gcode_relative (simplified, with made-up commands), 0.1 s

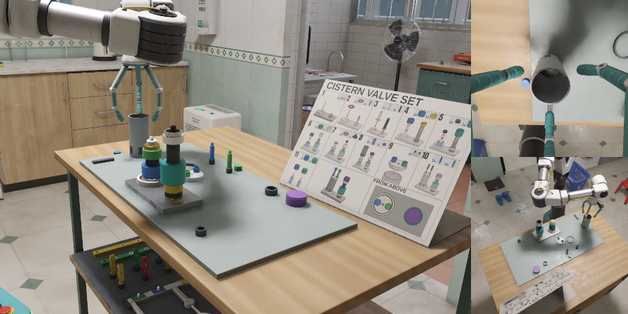R 462 -214 932, -1 0 -100, -71 -70 0, 88, tips 0 -49 199, 45 26 200, -43 25 199. Base. Camera -410 -1215 1240, 76 57 -31, 61 -80 3

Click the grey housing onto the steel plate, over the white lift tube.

G91 G1 X-0.1 Y0.0 Z-1.9 A0.0 B0.0 C0.0 S79.1
M100 (thumb) 0.0 1.6 0.0
M100 (index) -1.2 -0.5 0.0
M100 (middle) 1.4 -1.1 0.0
